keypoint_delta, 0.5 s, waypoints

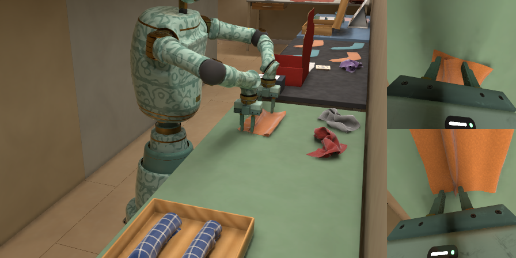R 223 695 1711, 0 100 0, 94 0 -34, 32. L 340 697 1955, -2 100 0, 93 2 -36, 49. Base. Camera 1512, 0 38 93, 100 0 0

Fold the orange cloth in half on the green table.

R504500499509501496492501502 L508502496485499507512499497 B500500500
